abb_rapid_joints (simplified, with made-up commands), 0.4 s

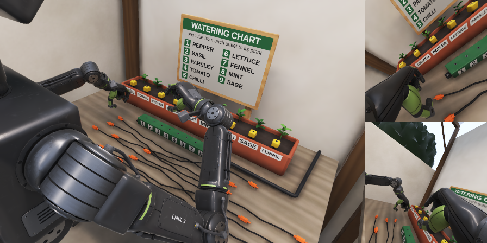R joints 35 26 -21 103 96 -54 -31, 495 -28 254, 13 76 -64, 36 57 74, 23, tips 15 20 125, 15 72 126, 6 43 74, -10 40 66, -21 39 59. L joints 33 45 -28 101 35 -72 29, 555 295 81, 7 0 -100, -100 0 -7, 28, tips 16 -18 110, 16 -77 111, 6 -44 74, -10 -40 66, -22 -39 60. Torso joints 414. Base. Camera -97 -470 664, 70 45 -56, 58 -81 8
T_ROB_R: MoveAbsJ [35.0,26.4,-21.0,103.2,95.5,-54.3,-30.9], v10, fine, tool0;
T_ROB_R: g_MoveTo 22.5;
T_ROB_R: Set_thumb [15.3,20.4,124.7];
T_ROB_R: Set_index [15.3,72.3,125.6];
T_ROB_R: Set_middle [6.2,43.5,74.3];
T_ROB_R: Set_ring [-9.7,40.1,66.3];
T_ROB_R: Set_little [-21.0,39.2,59.2];
T_ROB_L: MoveAbsJ [33.2,44.6,-28.4,101.4,35.1,-72.2,29.4], v10, fine, tool0;
T_ROB_L: g_MoveTo 27.7;
T_ROB_L: Set_thumb [15.8,-17.7,109.9];
T_ROB_L: Set_index [15.6,-77.2,111.5];
T_ROB_L: Set_middle [6.0,-43.7,74.4];
T_ROB_L: Set_ring [-9.8,-40.0,66.0];
T_ROB_L: Set_little [-21.5,-39.4,59.8];
Set_torso [413.9];
Set_base [0.0,0.0,0.0];

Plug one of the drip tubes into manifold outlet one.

T_ROB_R: g_MoveTo 22.2;
T_ROB_R: Set_thumb [15.2,20.2,124.8];
T_ROB_R: Set_index [15.2,72.5,125.6];
T_ROB_R: Set_middle [6.1,43.9,74.7];
T_ROB_R: Set_ring [-9.8,40.0,65.9];
T_ROB_R: Set_little [-21.1,39.2,59.1];
T_ROB_L: MoveAbsJ [31.5,44.1,-29.4,99.3,35.9,-72.2,28.7], v100, fine, tool0;
T_ROB_L: g_MoveTo 27.2;
T_ROB_L: Set_thumb [15.1,-16.9,108.3];
T_ROB_L: Set_index [16.1,-72.9,106.9];
T_ROB_L: Set_middle [6.0,-43.6,73.7];
T_ROB_L: Set_ring [-9.8,-41.0,66.1];
T_ROB_L: Set_little [-20.7,-39.4,59.9];
Set_base [-0.2,-0.1,0.0];
